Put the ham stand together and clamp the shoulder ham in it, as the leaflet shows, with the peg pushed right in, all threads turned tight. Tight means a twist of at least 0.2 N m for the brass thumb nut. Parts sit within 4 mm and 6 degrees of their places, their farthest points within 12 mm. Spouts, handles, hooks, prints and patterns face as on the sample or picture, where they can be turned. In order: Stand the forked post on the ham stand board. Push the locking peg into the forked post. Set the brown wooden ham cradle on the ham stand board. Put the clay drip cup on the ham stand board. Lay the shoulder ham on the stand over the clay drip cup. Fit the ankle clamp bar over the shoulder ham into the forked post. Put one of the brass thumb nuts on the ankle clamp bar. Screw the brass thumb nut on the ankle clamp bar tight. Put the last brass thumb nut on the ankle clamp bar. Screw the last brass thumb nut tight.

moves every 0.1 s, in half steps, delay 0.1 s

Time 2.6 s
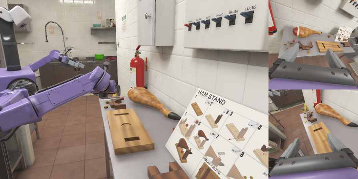C514 R467557455503548587600499497094e401550357 L401539578591538483490480402094e276556592

hold
R500496500 L500496500
R500488500e500488500 L500488500e500488500
R500474500e500474500 L500474500e500474500
R500458500e500458500 L500458500e500458500
R500444500e500448500 L500444500e500446500
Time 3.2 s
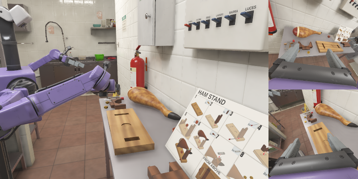C514 R467556455503548587600499497094e401549357 L401538578591538483490480402094e276555592

R500432500e502442501 L500432500e502436501
R500430500e502438501 L500430500e502434501
R500432500e502436501 L500432500e502434501
R500434500e500436500 L500434500e500436500
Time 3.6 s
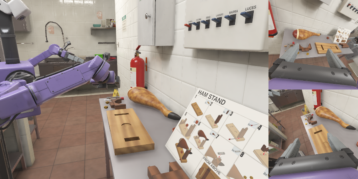C514 R467546455503548587600499497094e401541358 L401528578591538483490480402094e276545592

R500436500e500436500 L500436500e500436500
R500438500e500438500 L500438500e500438500
R500440500e500440500 L500440500e500440500
R500442500e500442500 L500442500e500442500
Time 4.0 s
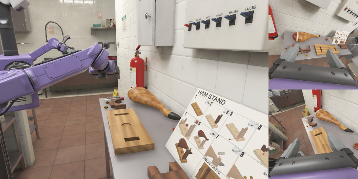C514 R467535455503548587600499497094e401530358 L401517578591538483490480402094e277535592

R500444500e498442499 L500444500e498444499
R500440500e500440500 L500440500e500440500
R500438500e500438500 L500438500e500438500
R498438499e498438499 L500438500e500438500
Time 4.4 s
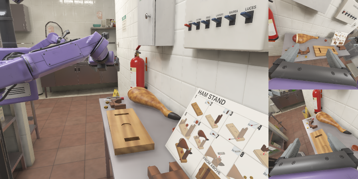C514 R467526455503548587600499497094e401521358 L401508578591538483490480402094e277526592

R500440500e498438499 L500440500e498440499
R500446500e497438498 L500448500e497444498
R500458500e497446498 L500458500e497454498
R500472500e497462498 L500472500e497468498
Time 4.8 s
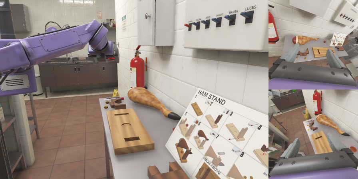C514 R467517455503548587600499497094e401511358 L401499578591538483490480402094e276516592

hold
hold
hold
hold
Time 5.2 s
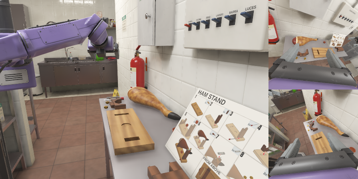C514 R467513455503548587600499497094e401507357 L401495578591538483490480402094e276512592

R499498502
R499494506504500500500
R499486516510500499500
R501476529518500497500
R504464543525500497500e513498501
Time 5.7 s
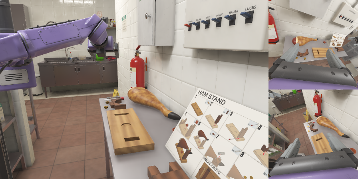C514 R467512456503546589600499497094e401507357 L401495578591538483490480402094e276512592

R508452552535502496500e514498504
R512440560543506496500e517498506
R517432563549510498500e520502506
R527428562550516499500e524504508
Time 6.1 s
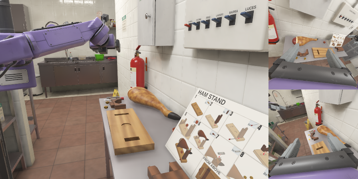C514 R468505465505529596600498496094e403507358 L401495578591538483490480402094e276512592

R539428558552524500500e525504509
R553434552550532503500e529504511
R565446543548542506500e529502511
R576466533540548511500e530502512
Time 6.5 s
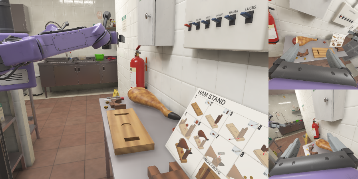C514 R475494474517502599599501483094e408507359 L401495578591538483490480402094e276512592

R584492524529556518500e531502515
R588522515516560524500
R586554506503562530500e533502516 Le498500499
R577586498489560536500e533500516
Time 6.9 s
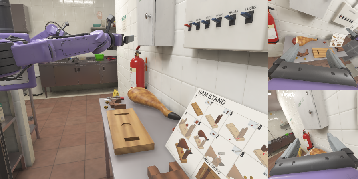C514 R488492478545490589589514457094e413507362 L401495578591538483490480402094e276512592

R561614493476556539500e529504518
R540632485462552542500e530502516
R518640478452544543500e526500514
R494644472444534545500e524498515
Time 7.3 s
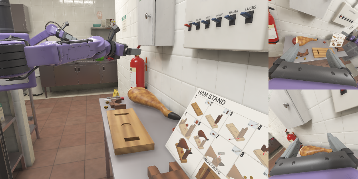C514 R497509477570511571568523430094e418508364 L401495578591538483490480402094e276512592

R472644469440524547500e522498514
R453636466439514549500
R439626466440506547500
R429612467444498545500
